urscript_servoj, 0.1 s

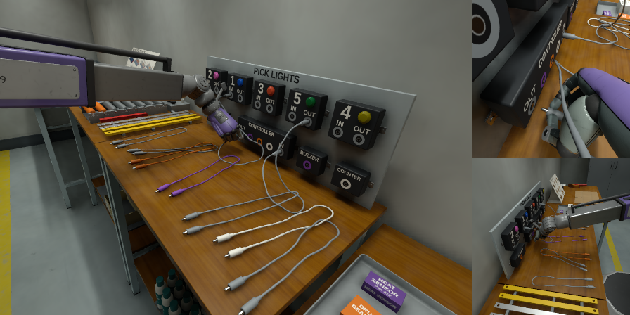R joints -15 81 235 -38 -67 133, 848 97 44, 54 13 -83, -6 -98 -19, 0, tips 14 37 105, 19 57 103, 7 32 69, -8 29 62, -17 31 55. Torso joints 693. Base. Camera 287 -509 390, 61 65 -46, 75 -66 6
servoj([-0.2606, 1.4054, 0.235, -0.6710, -1.1753, 2.3260])
rq_move(255)
set_thumb([0.014, 0.037, 0.105])
set_index([0.019, 0.057, 0.103])
set_middle([0.007, 0.032, 0.069])
set_ring([-0.008, 0.029, 0.062])
set_little([-0.017, 0.031, 0.055])
set_torso([0.693])
set_base([0.000, 0.000, 0.0000])

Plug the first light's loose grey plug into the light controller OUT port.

servoj([-0.2610, 1.4064, 0.237, -0.6719, -1.1794, 2.3287])
set_thumb([0.019, 0.052, 0.095])
set_index([0.022, 0.044, 0.095])
set_middle([0.007, 0.033, 0.069])
set_little([-0.016, 0.031, 0.056])
set_base([0.000, 0.000, 0.0001])
